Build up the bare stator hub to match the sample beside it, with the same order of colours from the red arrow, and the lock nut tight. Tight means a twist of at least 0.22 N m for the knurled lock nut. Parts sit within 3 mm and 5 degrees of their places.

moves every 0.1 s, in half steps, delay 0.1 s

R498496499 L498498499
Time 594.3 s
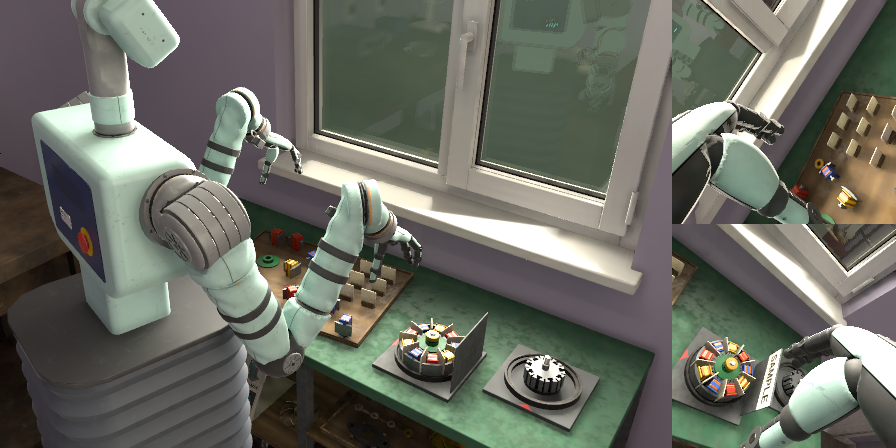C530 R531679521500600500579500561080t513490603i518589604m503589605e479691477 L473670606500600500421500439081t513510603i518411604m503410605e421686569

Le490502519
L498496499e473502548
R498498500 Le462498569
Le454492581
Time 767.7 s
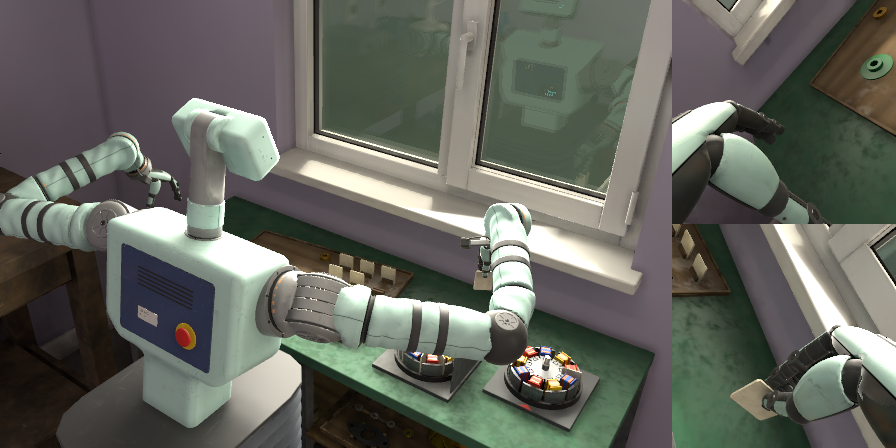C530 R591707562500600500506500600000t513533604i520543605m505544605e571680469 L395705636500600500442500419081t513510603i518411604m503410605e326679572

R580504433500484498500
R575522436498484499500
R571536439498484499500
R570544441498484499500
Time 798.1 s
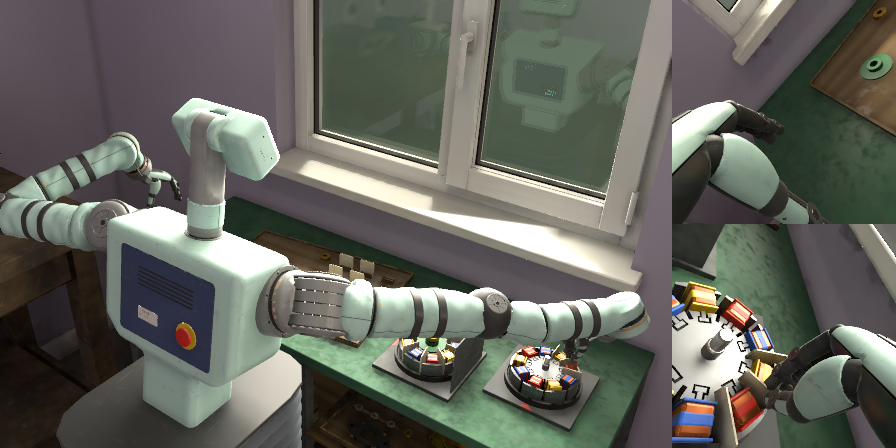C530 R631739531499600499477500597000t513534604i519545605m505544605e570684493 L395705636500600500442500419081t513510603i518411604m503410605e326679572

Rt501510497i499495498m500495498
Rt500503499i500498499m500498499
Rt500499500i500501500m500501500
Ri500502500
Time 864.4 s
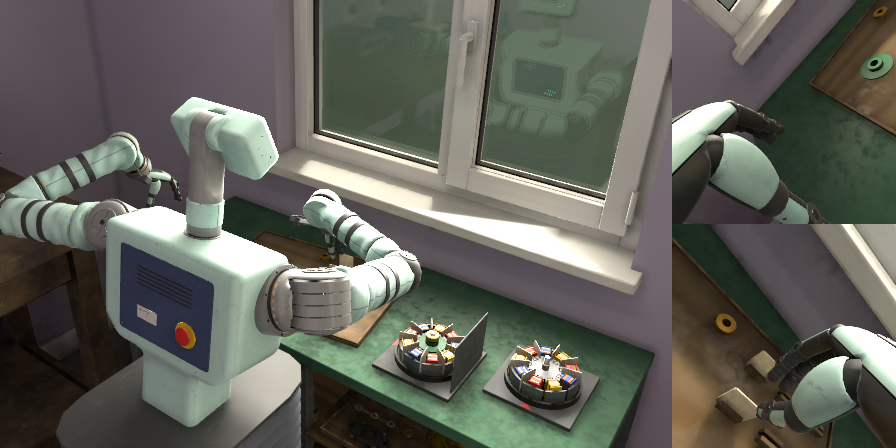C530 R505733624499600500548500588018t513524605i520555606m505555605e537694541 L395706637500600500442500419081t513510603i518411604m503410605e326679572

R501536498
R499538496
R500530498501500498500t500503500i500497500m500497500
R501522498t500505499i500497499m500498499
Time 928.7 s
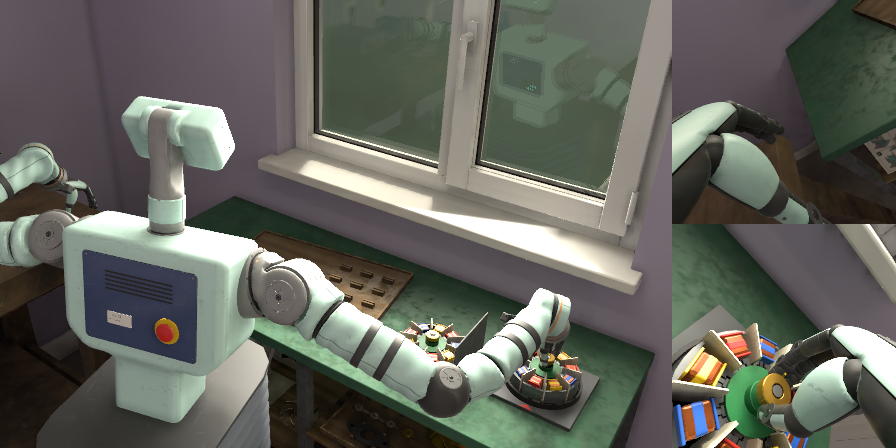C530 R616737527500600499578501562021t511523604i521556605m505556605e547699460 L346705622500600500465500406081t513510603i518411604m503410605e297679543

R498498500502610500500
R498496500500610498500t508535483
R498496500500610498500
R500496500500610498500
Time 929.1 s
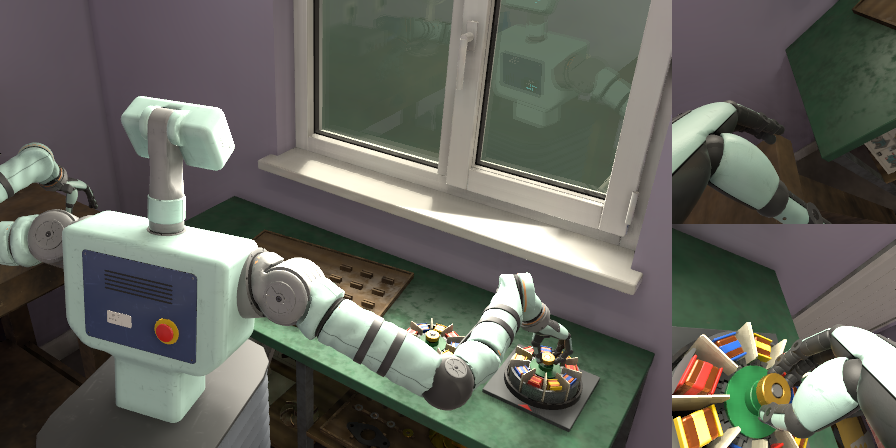C530 R616737527499600500599501485020t510523604i521556605m506556605e551698468 L346705623500600500465500406081t513510603i518411604m503410605e297679543

R500496500498612500500
R500496500498604500500t506527489i497485495m499487495
R500496500498564499500t502510498i499495499m500496499
R500498500t500499500i500501500m500501500
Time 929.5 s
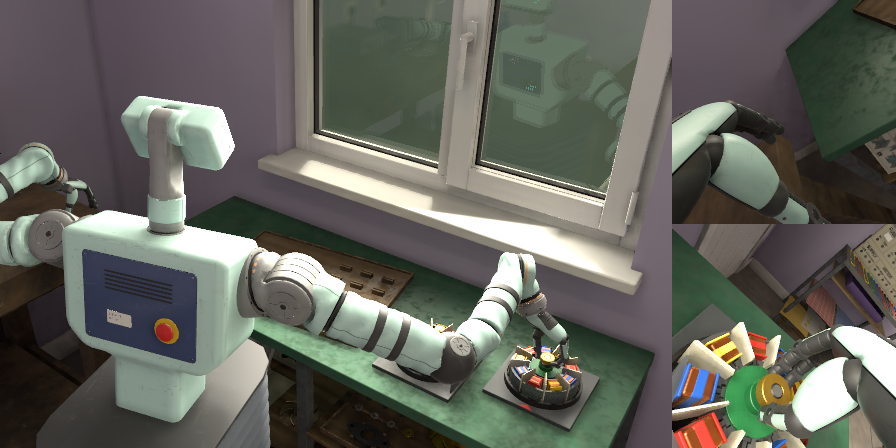C530 R616737527500600500567500425021t510522604i521556605m506556605e555701485 L347706623500600500465500406081t513510603i518411604m503410605e297679543

R500498498500490500500i500502500m500501500
R500498498500472500500t501499500i500502500m500501500
R500498500500464500500t501499500i500502500m500502500
R500496500500462500500t501494500i500505500m500506500
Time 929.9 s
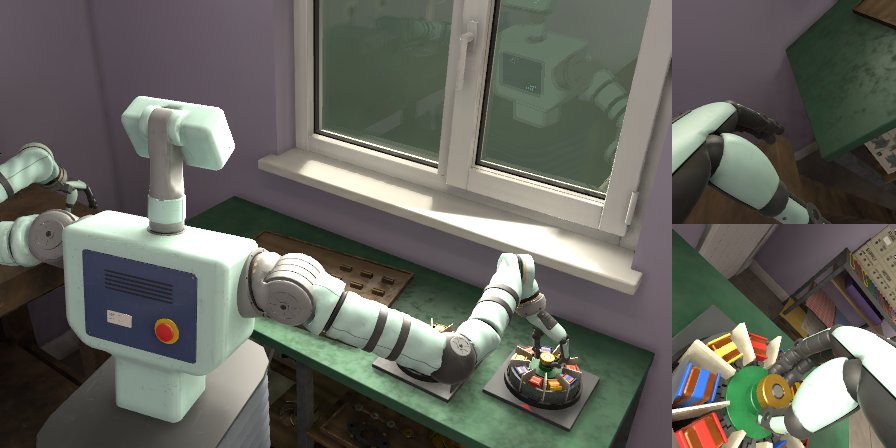C530 R616738527500600500578500437026t510520604i521558605m506558605e554701481 L346705622500600500465500406081t513510603i518411604m503410605e297679542

R500496498500462500500t501493500i499506500m500508500
R500496498500458500500t501495500i499504500
R500498498502434501500t501499500m500501500
R497498497502406501500
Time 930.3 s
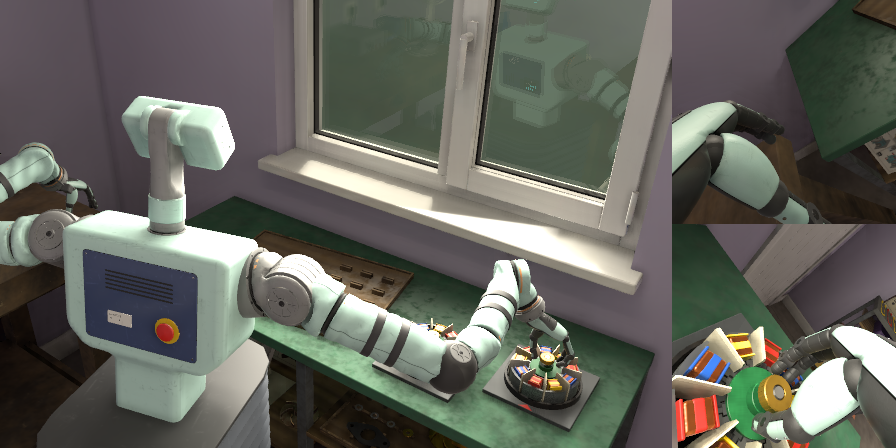C530 R616738527499600500596500471038t512514604i520564605m506565605e552698472 L346705623500600500465500406081t513510603i518411604m503410605e297679543

R497496497502394500500t501501500
R499496496502392500500
R501498498502390500500e482504467
R501498498502390500500
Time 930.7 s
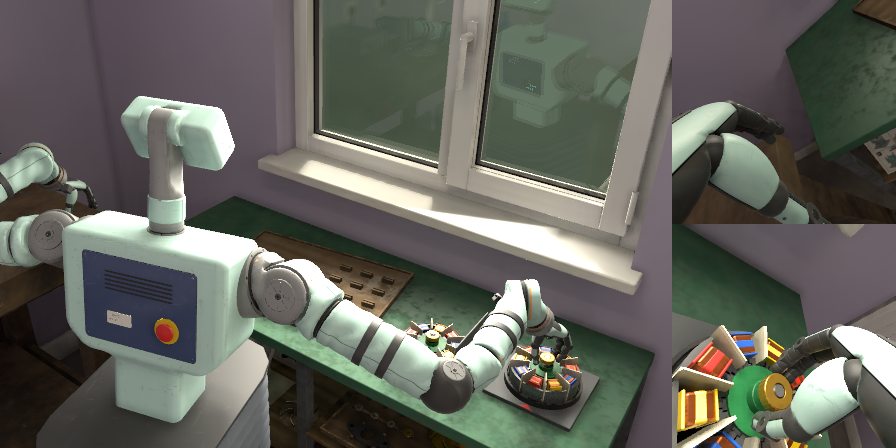C530 R616738527500600499587501550036t512515604i520564605m506564605e548697460 L346705622500600500465500406081t513510603i518411604m503410605e297679543

R501496498502392500500
R500496498502392501500t500503500i500497500m500497500e517514543
R500496500502392501500t500505500i500494500m500495500
R498498500502398501500
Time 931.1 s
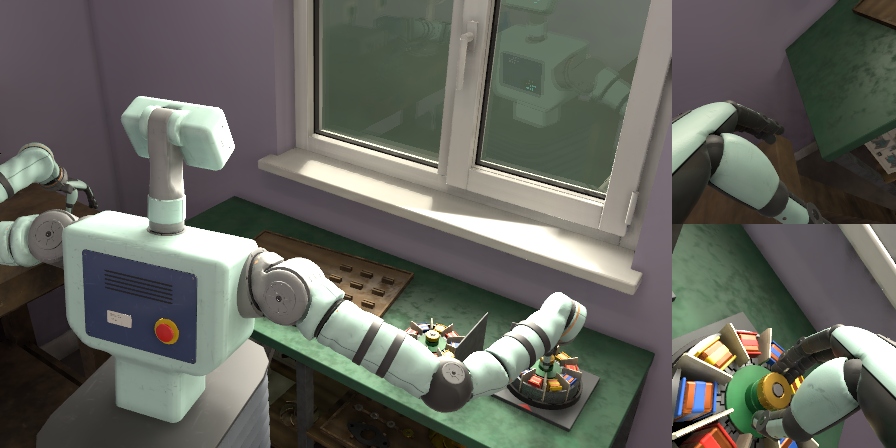C530 R616738527500600500523500597031t512517604i520561605m506561605e551699468 L346705623500600500465500406081t513510603i518411604m503410605e297679543

R498494500502436500500t500504500i500494500m500495500
R496494499500476500500t500504500i500494500m500495500
Rt500499500i500499500m500495500
Rt501506499i499496499m500497499
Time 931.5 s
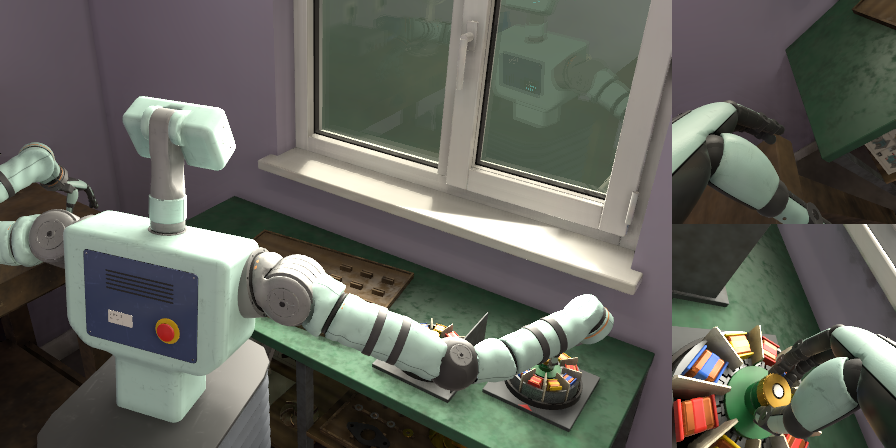C530 R616737527501600500494500600025t512519605i521557606m506557606e554697475 L347705623500600500465500406081t513510603i518411604m503410605e297679543

R498496499500508500500t502520494i498489496m499491496
R500498498498548500500t504533487i497482494m499485493
R500496498498588500500t504536483i497481492m499483491
R499496496500606500500t504536483i497480493m499482492e469498427
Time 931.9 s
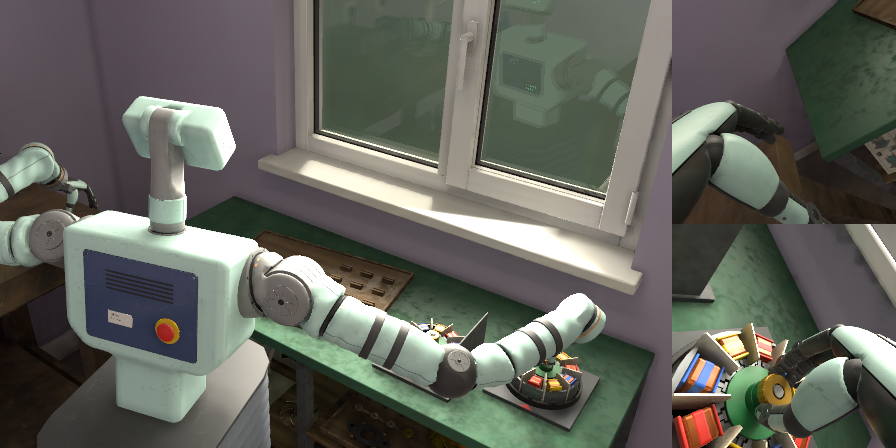C530 R616738527500600498528502596021t513522604i520556605m505556605e551697466 L346705623500600500465500406081t513510603i518411604m503410605e297679543

R500496498502610500500
R498496499502610500500e490480467
R498496499501608498500
R500496498501608498500
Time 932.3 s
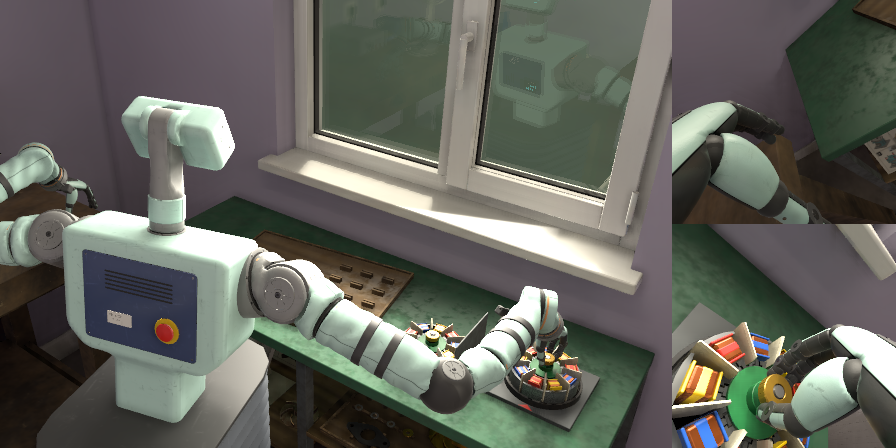C530 R616738527499600499589501545020t512523604i522555605m505556605e549694459 L347705623500600500465500406081t513510603i518411604m503410605e297679543

R500496498501610498500
R500496498500610500500
R500496498500610500500
R500496498498610500500
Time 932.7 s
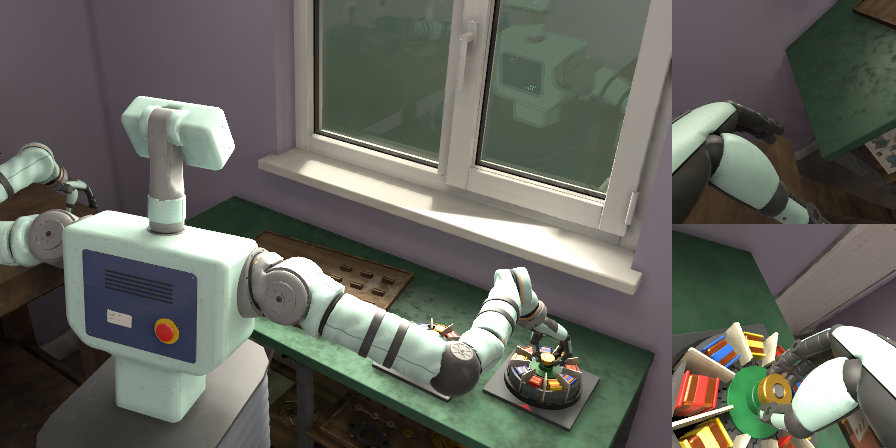C530 R616738527500600501593500464020t511523604i522555605m505556605e554693471 L346705623500600500465500406081t513510603i518411604m503410605e297679543

R500496498498602500500t505527490i496485495m500486494
R500496498498564500500t501510498i498495499m500495499
Rt500500499i500501500m500501500
R499498496500490500500t500499500i500502500m500502500
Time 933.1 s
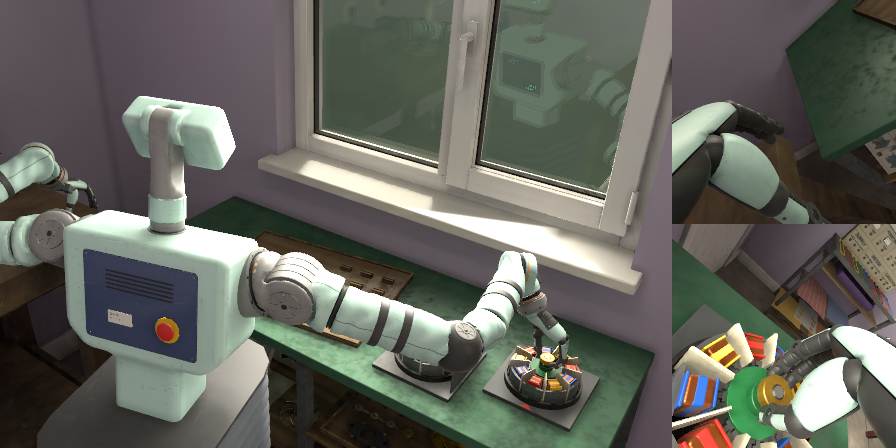C530 R616737527500600500565500424022t510521604i522555606m505556605e557695484 L347705623500600500465500406081t513510603i518411604m503410605e297679542

R500498498500470500500i500502500m500502500
R498496499500464500500t501499500i500503500m500503500
R498498499500464500500t500496500i500506500m500506500
R500498498500462500500t501494500i499507500m500507500
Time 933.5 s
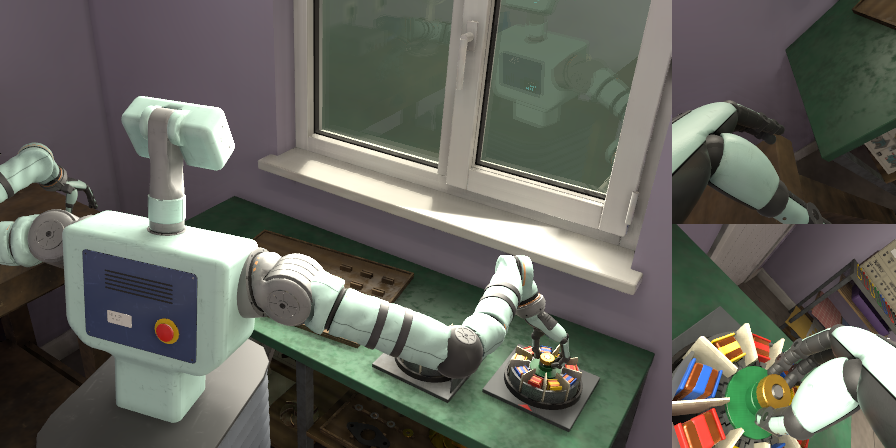C530 R616738527500600499582499443029t511518604i522559606m505560605e556694478 L346705623500600500465500406081t513510603i518411604m503410605e297679542

R500496498500458502500t501496500i499505500m501504500
R500498498500434502500i498502500m501501500
R498498499502406500500t501500500e474500430
R498496499502392500500
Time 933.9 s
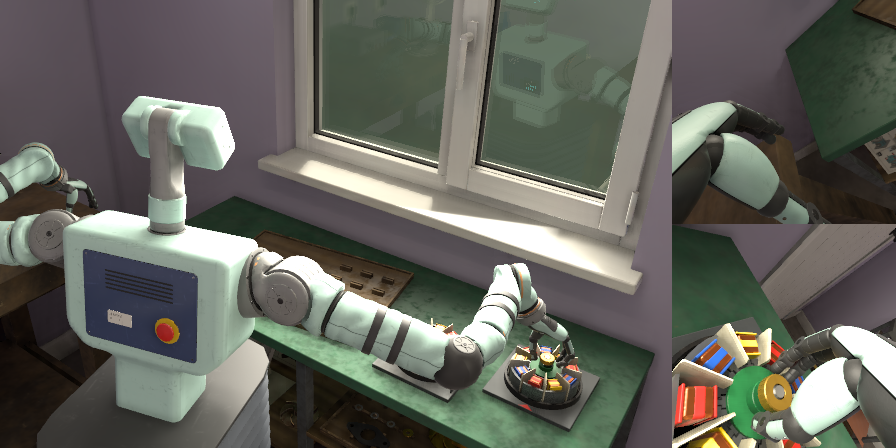C530 R616738527500600499599500490037t512514604i520564606m505564605e552693466 L346705623500600500465500406081t513510603i518411604m503410605e297679543

R499496496502390500500
R501498498502392500500
R501498498502392500500e491514490
R501498498502392501500
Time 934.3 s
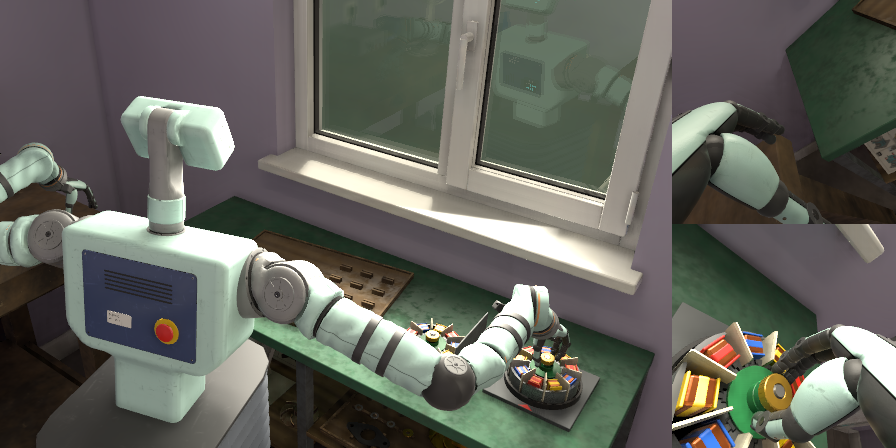C530 R616738527500600499575501566037t513515604i520564606m506564605e548694459 L346705622500600500465500406081t513510603i518411604m503410605e297679543

R500498498502392501500t500503500i500496500m500497500
R498496500502390501500t500505500i500494500m500495500
R498494500502396501500i500494500m500495500
R498492500502436500500t500504500i500493500m500495500
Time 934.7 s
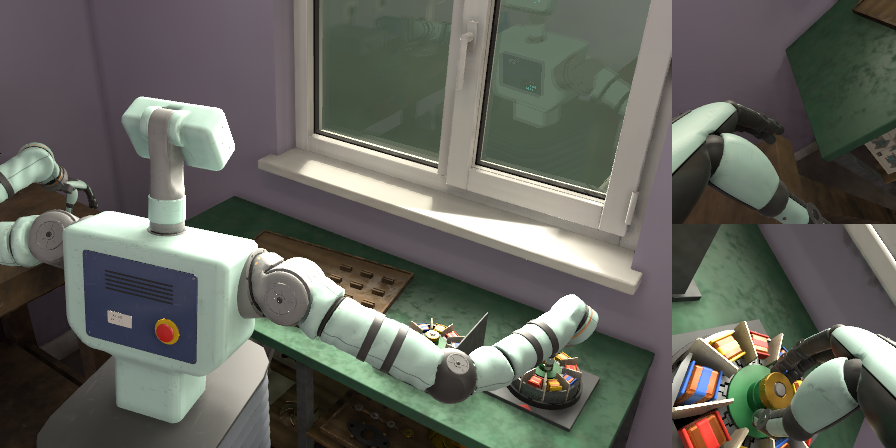C530 R616738527500600500504500600028t513518604i520559606m505560605e553696472 L347705623500600500465500406081t513510603i518411604m503410605e297679543

R498494500500478500500t500504500i500498499m500495500
Rm500495500
R497496497500500500500t500499500i500497499m500499500
Rt501513497i499489498m500493497
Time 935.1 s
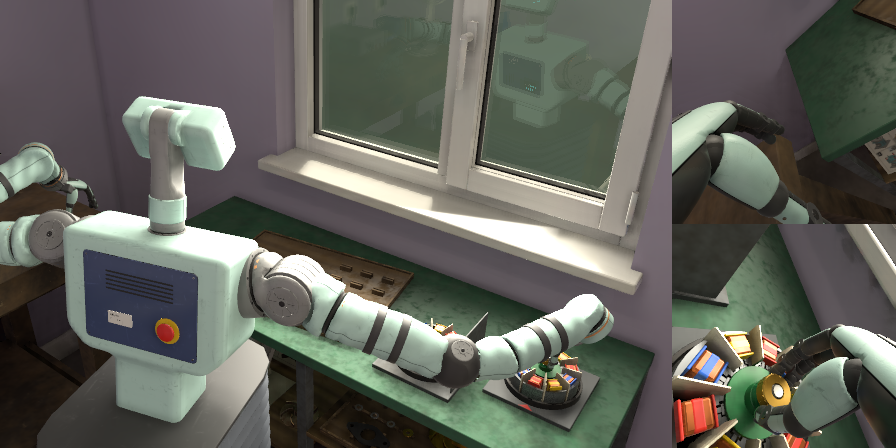C530 R616737527500600500494500600025t513520605i520558605m505557606e554695475 L346705623500600500465500406081t513510603i518411604m503410605e297679542

R498498499500508500500t503527490i498483495m499486493
R498498499498546500500t504536483i497478492m499481491
R499498496498588500500m499483492e469506427
R499496496502606500500t505535483m499483492
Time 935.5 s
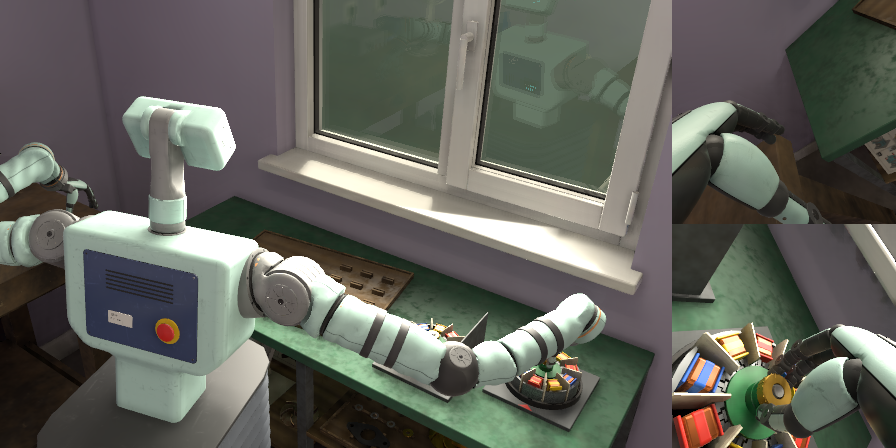C530 R616738527500600498528501596020t512522604i522555605m505555605e551696466 L346705623500600500465500406081t513510603i518411604m503410605e297679542

R497496497502610500500
R498496499502608500500i495479492
R498498500501608498500e508470498
R498498500500610498500
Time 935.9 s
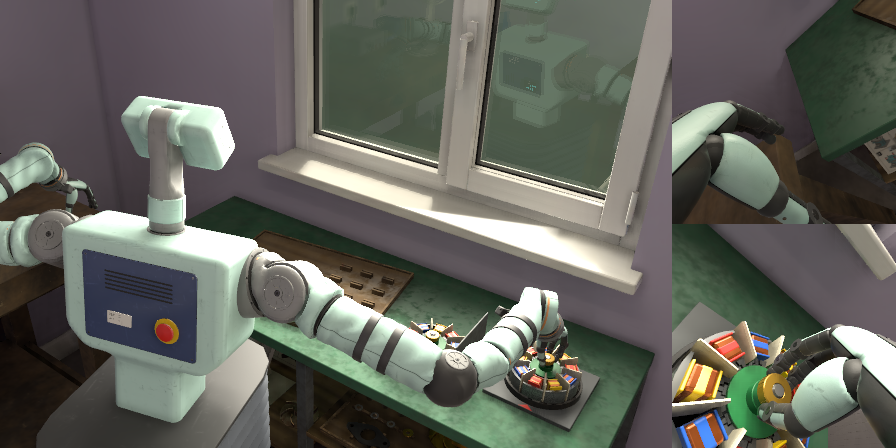C530 R616738527500600499589501545019t512523604i522555605m503555605e550689459 L346705623500600500465500406081t513510603i518411604m503410605e297679543

R500496500500610500500
R500496500500610500500
R500496498500610498500e527508576
R500496498498610499500
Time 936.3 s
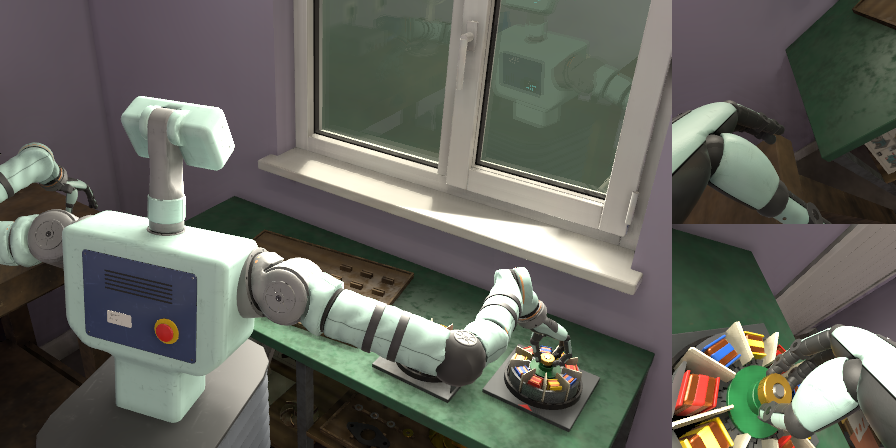C530 R616738527500600501593500464019t511523604i522555605m503555605e555688471 L346705623500600500465500406081t513510603i518411604m503410605e297679543

R500496498498602500500t505526489i496484494m501487494
R500496498498564500500t501510498i498494499m501495499
Rt499500500i500501500m500501500
R500496498500490500500t500499500i500502500
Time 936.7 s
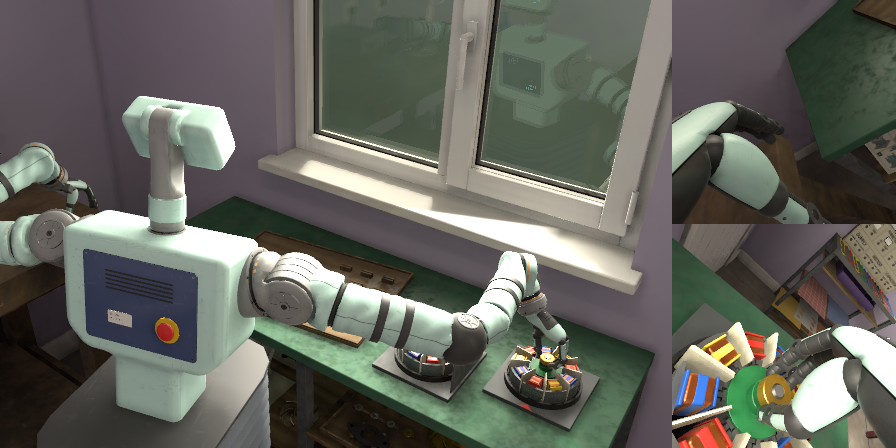C530 R616738527500600500566500425022t511521604i523555606m504555605e558690483 L347705623500600500465500406081t513510603i518411604m503410605e297679542

R500498498500472500500t500499500i500502500m499502500
R500498498500464500500t500499500i500502500m500502500
R498498499500462500500t500495500i500505500m500506500
R500496498500462500500t501493500i499507500m501508500
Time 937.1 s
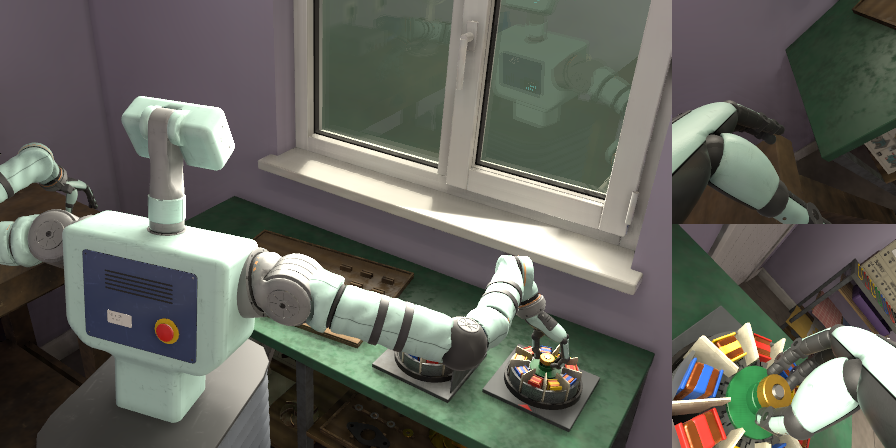C530 R616738527500600500582500443027t511519604i523559606m503559605e557689477 L346705623500600500465500406081t513510603i518411604m503410605e297679542

R500496498500458500500t501495500i498505500m502506500
R500498498500434500500t501498500m502502500
R498498499500408502500t501501500
R498496499502394501500i499500500
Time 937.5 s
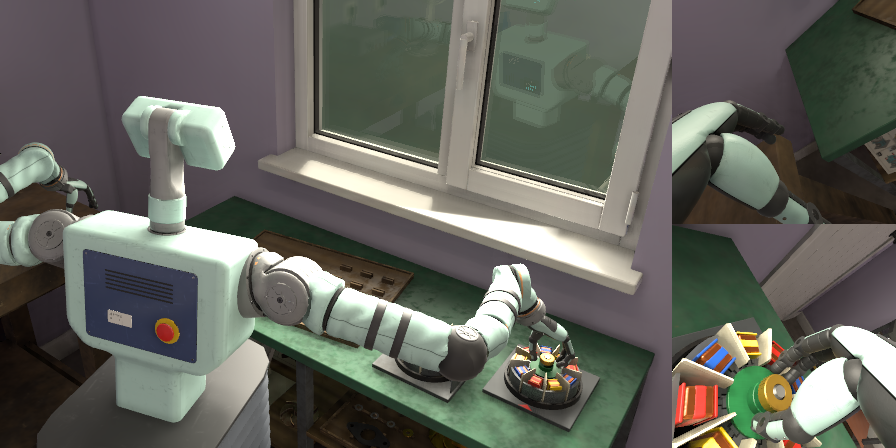C530 R616738527499600499599500489037t512514604i521564606m505564605e554687466 L346705623500600500465500406081t513510603i518411604m503410605e297679543

R499496496502390500500
R499498496502390500500
R501498498502392500500e489524488
R502496500502392500500
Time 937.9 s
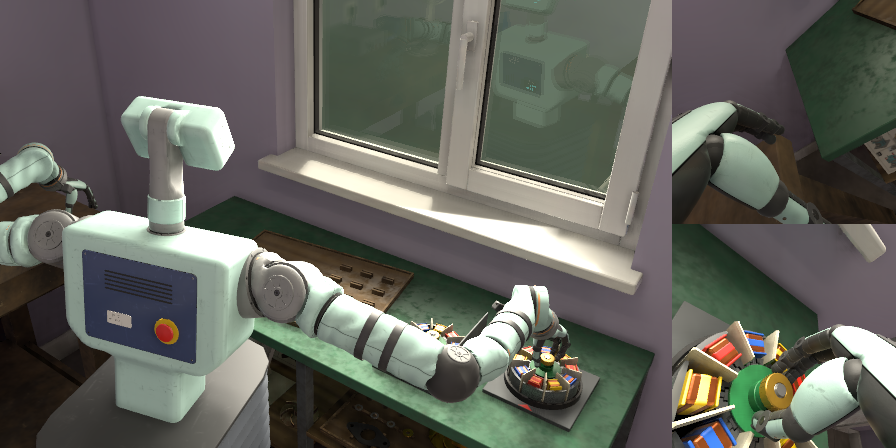C530 R616738527500600498575501566036t513515604i520564606m505564605e549689458 L346705622500600500465500406081t513510603i518411604m503410605e297679543

R500498500502392501500t500503500i500496500m500498500
R500498498502390501500t500505500i500494500m500495500
R498496500502398501500i500494500
R498494500502436501500t500504500i500494500m500495500
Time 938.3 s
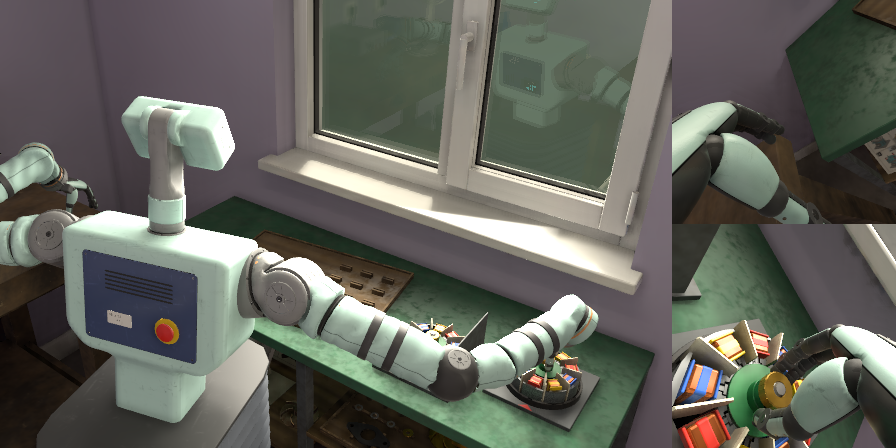C530 R616738527501600500504500600028t513519604i520559606m505560605e553694471 L347705623500600500465500406081t513510603i518411604m503410605e297679543

R498494500500476500500t500504500i500494500m500495500
Rt500499500i500499499m500495500
Rm500495500
R497496497500508502500t501509498i499493498m500497499
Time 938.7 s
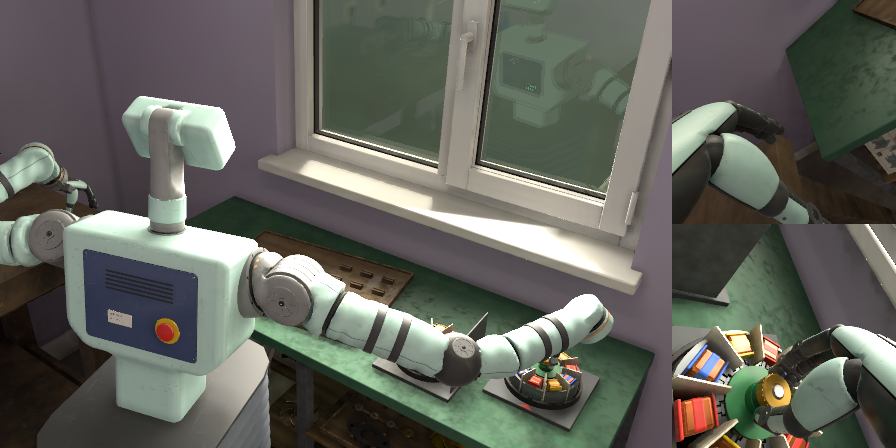C530 R616738527501600500494500600025t513519605i520558605m505556606e555694474 L346705623500600500465500406081t513510603i518411604m503410605e297679542

R497498497500548502500t502524493i498485496m500490495
R497498497498588500500t504535485i497479493m499484491e470496421
R497496495498606499500t505537483i497479492m499483491
R497496497501610498500t506535483m499483492
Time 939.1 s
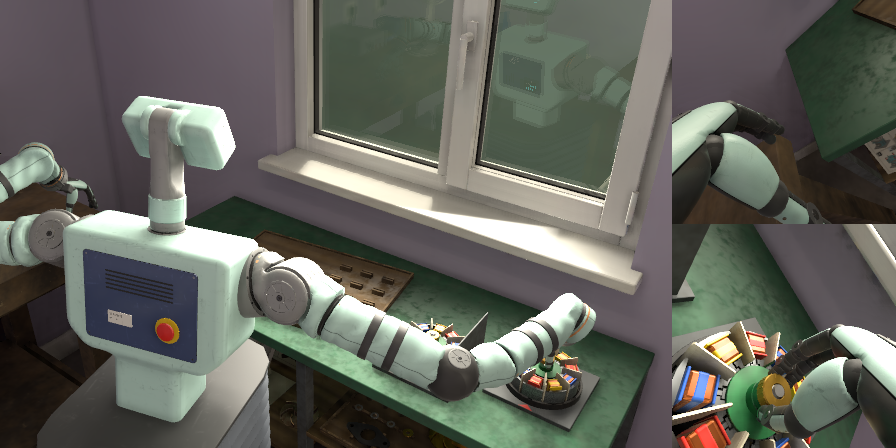C530 R616738527500600498547502588020t511523604i521556605m505555605e550691461 L346705622500600500465500406081t513510603i518411604m503410605e297679542

R496496499504608499500t506534484e497454472
R496496501502608500500t507534484i495479492
R498496500500610500500
R498496500500612498500
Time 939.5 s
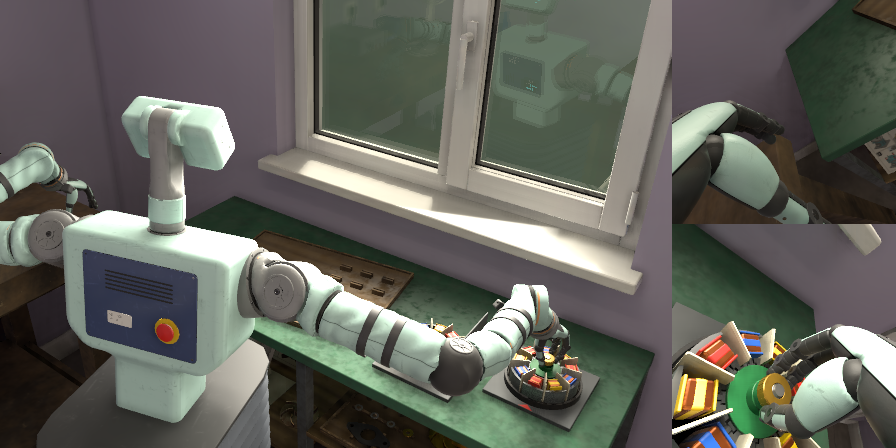C530 R616738527499600499597501526020t510523604i522555605m504555605e552683461 L347705622500600500465500406081t513510603i518411604m503410605e297679543

R498496500500612498500
R498496499500610498500
R500496498500610498500e523524585
R500496500500604498500t506527489i496483494m500487494
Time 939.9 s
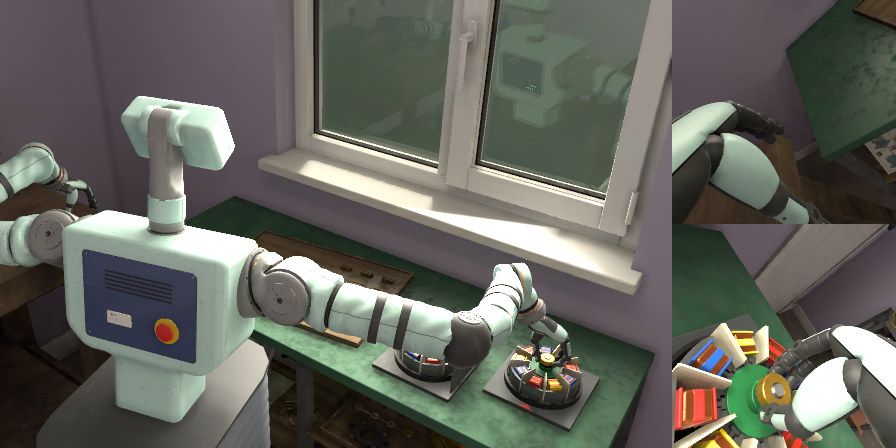C530 R616738527499600500584501446020t511522604i521555605m504554605e557683476 L346705623500600500465500406081t513510603i518411604m503410605e297679543

R498496500498564499500t502510498i499495499m500496499
Rt499500500i500501500m500501500
R500498498500490500500t500499500i501502500m500502500
R500498498500472500500t500499500i500502500m500502500
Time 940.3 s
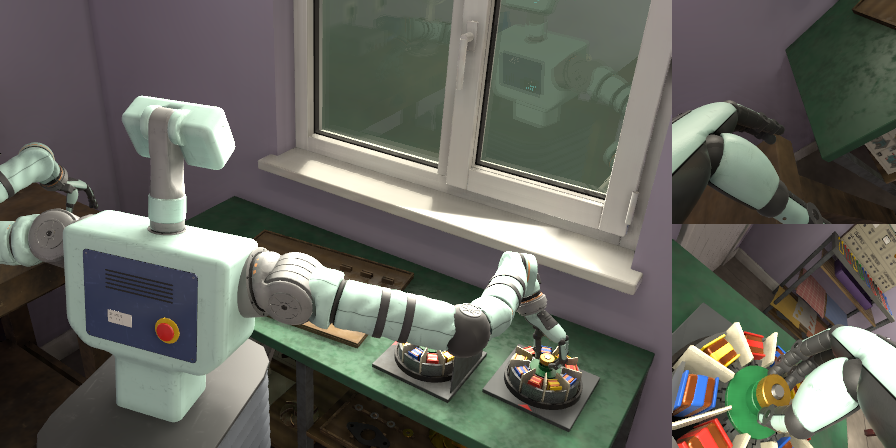C530 R616738527500600500569500427024t510520604i521557606m504556605e559685482 L347705623500600500465500406081t513510603i518411604m503410605e297679542

R498498499500464500500t500499500i500502500m500502500
R498496499500464500500t501495500i500505500m500505500
R500496498500464500500t502494500i499507499m501507500
R500498498502458500500t502496500i499505500
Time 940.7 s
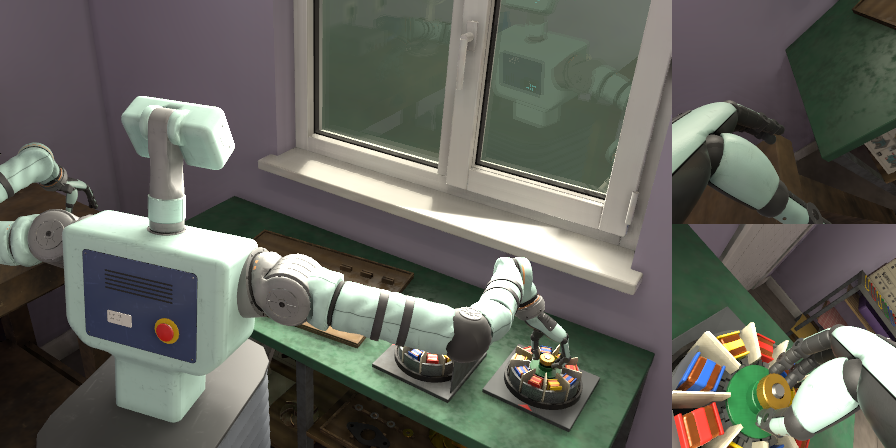C530 R616738527500600499586500449033t511516604i521562605m504561605e557683476 L346705623500600500465500406081t513510603i518411604m503410605e297679542

R500498498502434501500i499502500m501502500
R498496499500406502500t501500500e477496434
R498496499500392500500i500499500
R499496496502392500500
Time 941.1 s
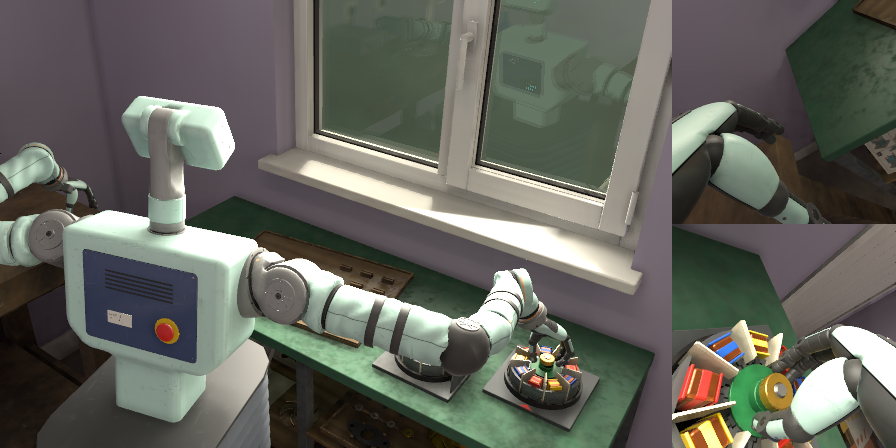C530 R616738527499600499599501511036t512515604i520564605m505563605e553682463 L346705622500600500465500406081t513510603i518411604m503410605e297679543

R501496498502392500500
R501498498502392500500
R501498498502392501500
R501496498502392501500t500503500i500497500m500498500
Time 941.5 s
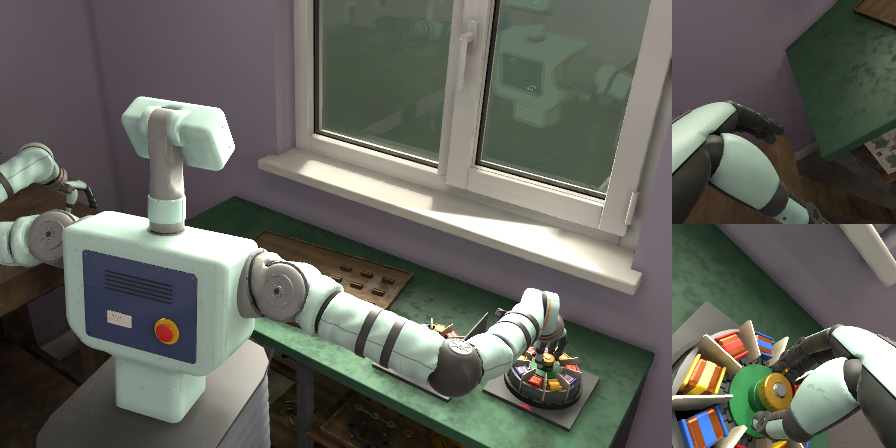C530 R616738527500600498560501580036t512515604i520564605m505563605e550687459 L346705623500600500465500406081t513510603i518411604m503410605e297679543

R500496500502390501500t500505500i500494500m500495500
R499496502502396501500
R496496501502436501500t500504500i500494500m500495500
R496494499502476500500t500504500i500494500m500495500
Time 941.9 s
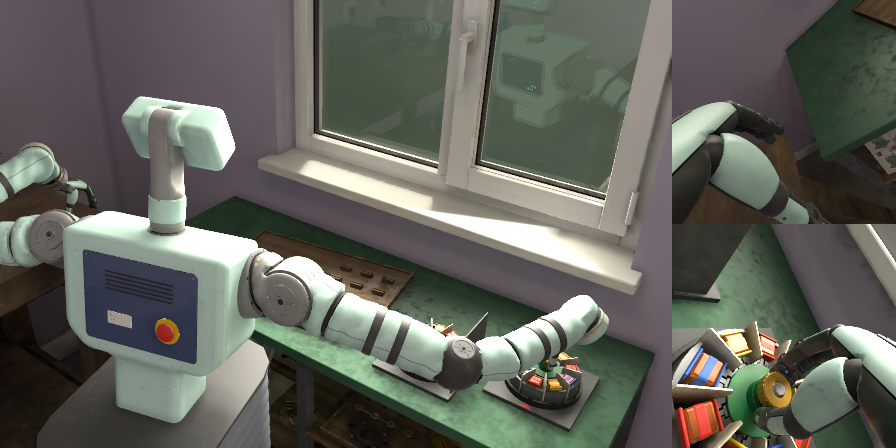C530 R616738527500600500496500600027t512519604i520558606m505558605e555693473 L347705623500600500465500406081t513510603i518411604m503410605e297679543

R496496499500496500500t500499500i500499500m500495500
Rt501506499i499495499m500498499
R498496499500508500500t502521494i498489496m500492496
R499498496498546500500t504534486i497482494m499486493
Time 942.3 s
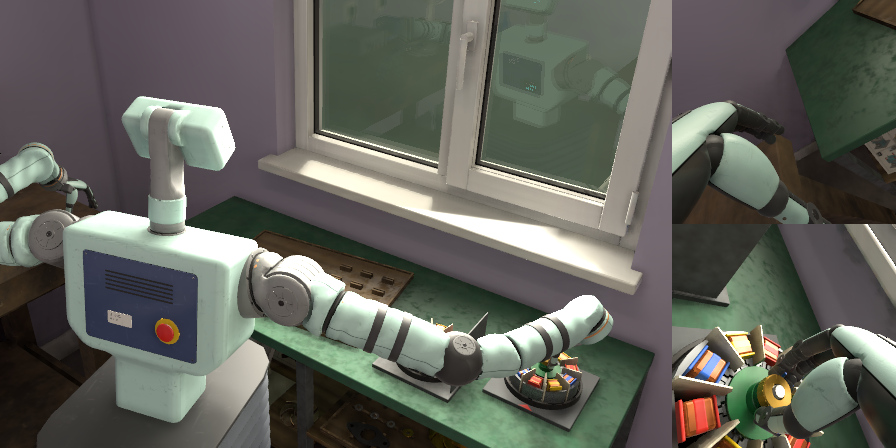C530 R616738527501600500496500600023t512520604i520556606m505556605e555693472 L347705623500600500465500406081t513510603i518411604m503410605e297679543

R499496496498588500500t505536483i497481493m499483492
R497496497500606500500t505536483i497479492m499483492e478462427
R498496499502610500500t505534484
R498496499501606498500e501434479
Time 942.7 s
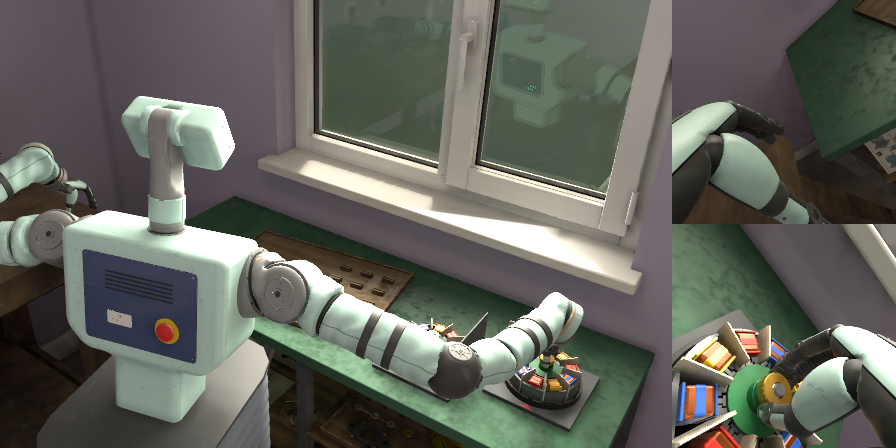C530 R616738527500600499564501576020t512523604i521556605m504555604e551684459 L346705622500600500465500406081t513510603i518411604m503410605e297679542

R496496501502604500500
R496498501502606500500
R498498500500608498500
R498496500500610498500
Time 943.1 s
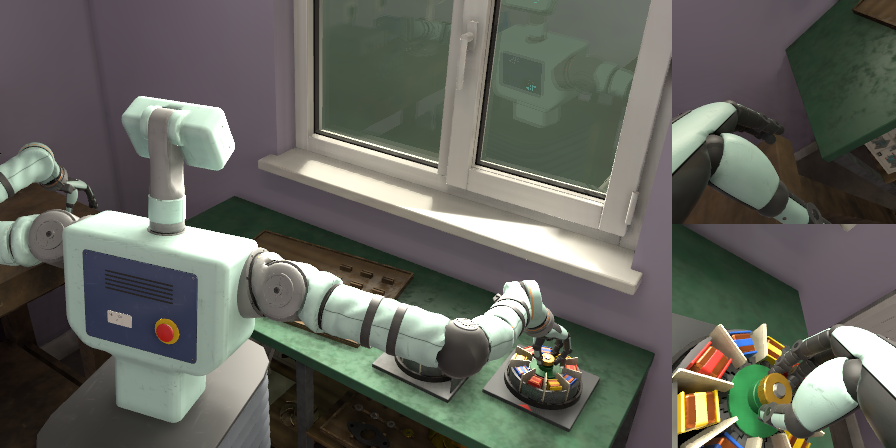C530 R616738527499600500600501508020t510523604i521556605m504555604e554675464 L347705622500600500465500406081t513510603i518411604m503410605e297679543

R500496498500612498500
R500496498500612500500
R500494498498606500500t506528489i497483494m501486495
R500496500498568499500t502512497i499493498m500495498
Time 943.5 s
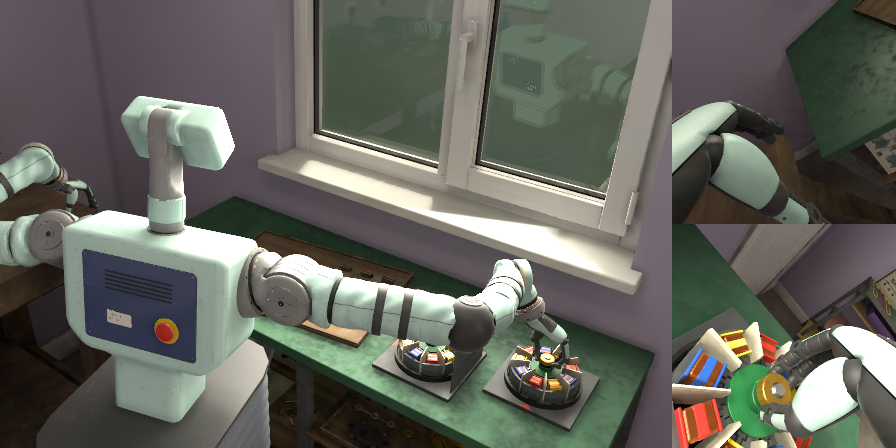C530 R616738527499600501573501432020t511522604i521556605m504555604e559679481 L346706623500600500465500406081t513510603i518411604m503410605e297679543

R500496500498524499500t499500500i500501500m500501500
R500496498500492500500t500499500i500502500m499501500
R500498498500474500500t501499500i500502500m500502500
R500496498500466500500t501499500i500502500m500502500e496492474
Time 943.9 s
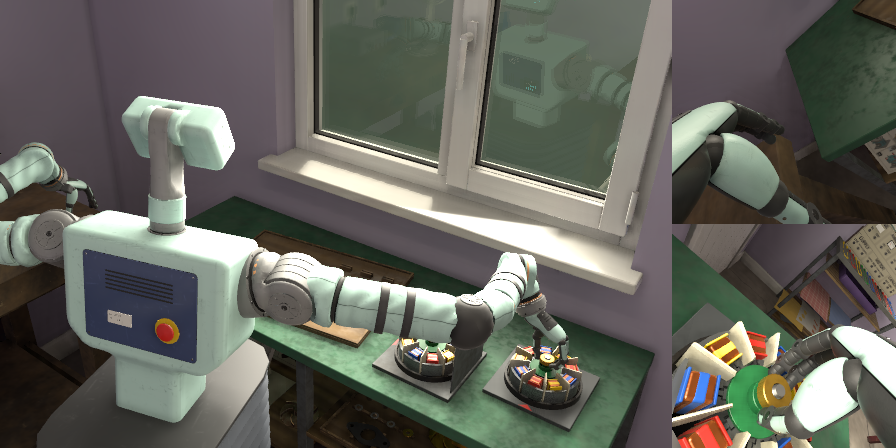C530 R616738527500600500573500431025t510520604i521558606m504557605e559680481 L346705622500600500465500406081t513510603i518411604m503410605e297679542

R500496498500462500500t501495500i500505500m500505500
R498498499500462500500t501493500i499506500m500507500
R498498499500460500500t501495500i499504500m501505500
R500496498500436500500t501498500m501502500
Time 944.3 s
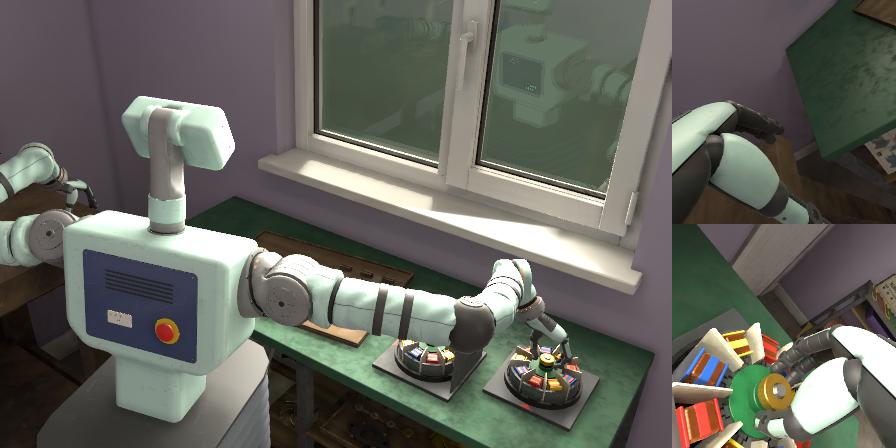C530 R616738527500600499590500455036t511514604i521564606m504564605e558676475 L346705623500600500465500406081t513510603i518411604m503410605e297679542

R500498498500408502500e480480437
R498498499502394501500t501501500
R499496494502392500500t501503500i500497500m501499501e474518436
R499496496502396500500t501506500i500494500m501496501
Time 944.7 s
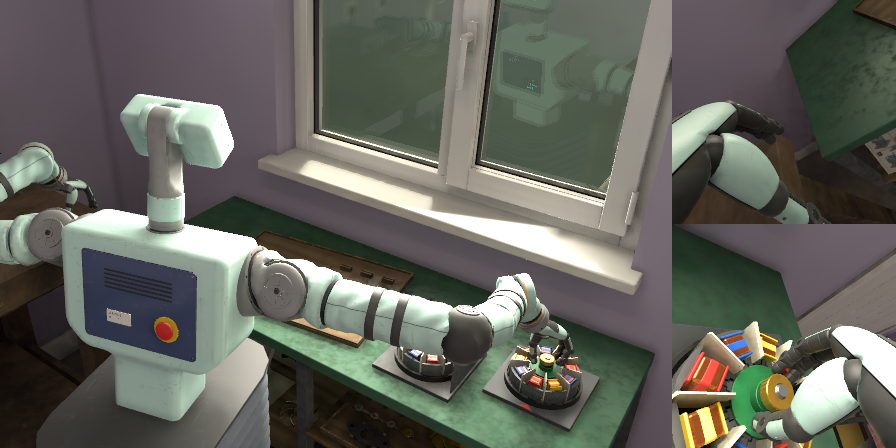C530 R616738527499600499596501529036t512515604i520563606m505564605e553675461 L346705622500600500465500406081t513510603i518411604m503410605e297678542

R501496498502400500500
R503498497502430500500t500504500i500494500m500494500
R501496498504472499500t500504500i500499499m500494499
R498496499t500504500m500494499
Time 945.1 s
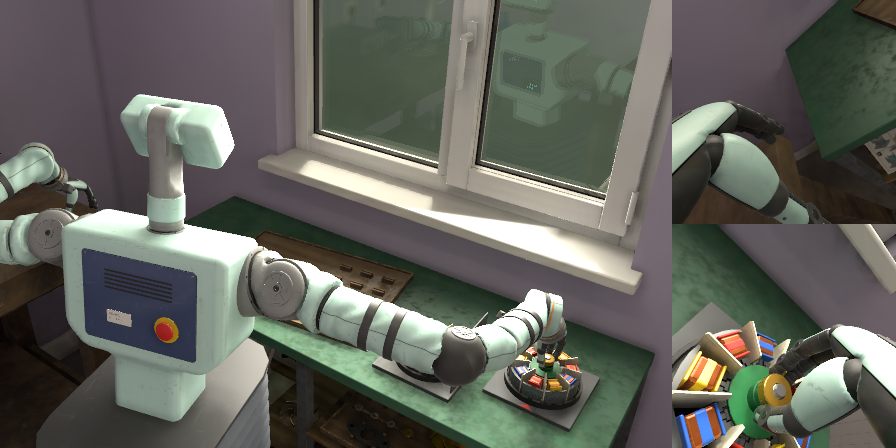C530 R616738527501600500570500572025t513520605i520558606m506558606e551679458 L347705623500600500465500406081t513510603i518411604m503410605e297678543

Rt500502499i499496499m500498499
Rt501516496i498489498m499492497
Rt502525491i498485496m499487494e496532499
Rt503527490i498484496m499485494e489562499
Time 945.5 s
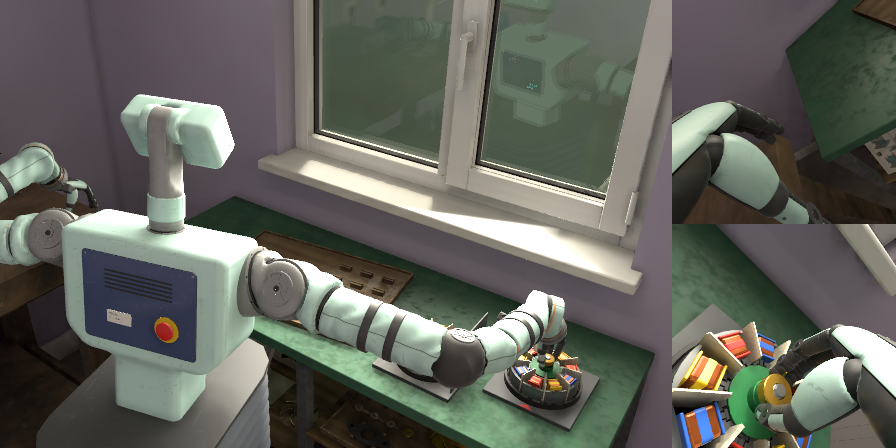C530 R616738527500600500570500572022t513522604i520556605m505557605e550682458 L347705623500600500465500406081t513510603i518411604m503410605e297678542

Rt503527489i498485495e485582506
Rt503529488i497483495m500485494e483586516
Rt503530487i497482494m500484494e482584525
Rt503531486m500483493e487568530
